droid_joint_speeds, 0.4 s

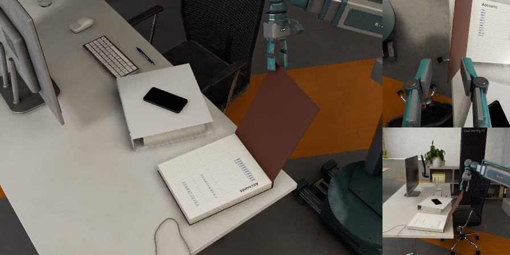R joints 49 100 23 23 26 -107 47, 429 -285 1041, 22 39 -90, 97 -3 23, 39. Torso joints 667. Base. Camera 1345 568 2112, -38 -55 -74, -81 59 -3

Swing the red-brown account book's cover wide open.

[0.35, -0.32, -0.027, -0.027, 0.31, -0.10, -0.83, 0.59, 0.000, 0.000, 0.000, 0.000]
